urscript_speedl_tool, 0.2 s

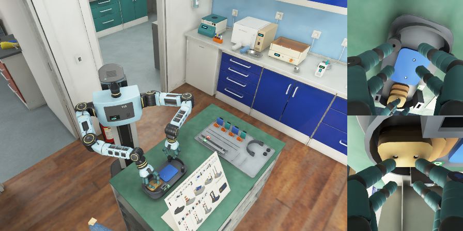R -126 1235 743, 44 81 -40, 67 0 74, 24, tips 19 -20 131, 19 21 131, -19 20 131, -19 -20 131. L -18 1187 937, -1 100 -2, 91 0 -42, 32, tips 19 24 131, 19 -24 131, -19 -24 131, -19 24 131. Base. Camera 1314, 0 67 74, 100 1 0

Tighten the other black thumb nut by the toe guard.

speedl(in_tool([0.000, 0.000, 0.000, 0.00, 0.00, 0.00]), a=5) # right
rq_move(194) # right
set_thumb([0.000, 0.000, 0.000]) # right
set_index([0.000, 0.000, 0.000]) # right
set_middle([0.000, 0.000, 0.000]) # right
set_ring([0.000, 0.000, 0.000]) # right
speedl(in_tool([0.014, -0.036, 0.000, -0.05, 0.05, -1.25]), a=5) # left
rq_move(181) # left
set_thumb([0.000, 0.000, 0.000]) # left
set_index([0.000, 0.000, 0.000]) # left
set_middle([0.000, 0.000, 0.000]) # left
set_ring([0.000, 0.000, 0.000]) # left
set_base([0.000, 0.000, 0.00])
